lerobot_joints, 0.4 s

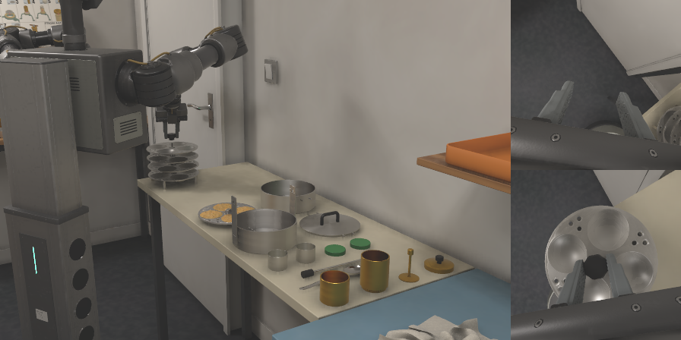R joints 104 6 -107 109 -59 -12 -30, 506 24 983, 30 26 -92, 66 -75 0, 29. L joints 111 58 -97 117 -85 -8 -24, 540 395 1077, 42 6 -91, 14 -99 0, 60. Torso joints 752. Base. Camera -1203 -1270 1455, 84 47 -28, 48 -88 -1
{"right_j1.pos": 104.0, "right_j2.pos": 6.4, "right_j3.pos": -107.1, "right_j4.pos": 108.9, "right_j5.pos": -59.2, "right_j6.pos": -12.1, "right_j7.pos": -29.7, "right_grip.pos": 26, "left_j1.pos": 110.8, "left_j2.pos": 58.0, "left_j3.pos": -97.0, "left_j4.pos": 116.8, "left_j5.pos": -84.5, "left_j6.pos": -8.2, "left_j7.pos": -23.9, "left_grip.pos": 54, "t1.pos": 751.8, "forward.pos": 0.0, "left.pos": 0.0, "turn_left.pos": 0.0}

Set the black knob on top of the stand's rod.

{"right_j1.pos": 103.6, "right_j2.pos": 6.4, "right_j3.pos": -107.3, "right_j4.pos": 108.8, "right_j5.pos": -59.0, "right_j6.pos": -12.5, "right_j7.pos": -29.7, "right_grip.pos": 0, "left_j1.pos": 110.8, "left_j2.pos": 58.0, "left_j3.pos": -97.0, "left_j4.pos": 116.8, "left_j5.pos": -84.5, "left_j6.pos": -8.2, "left_j7.pos": -23.9, "left_grip.pos": 54, "t1.pos": 751.8, "forward.pos": 0.0, "left.pos": 0.0, "turn_left.pos": 0.0}
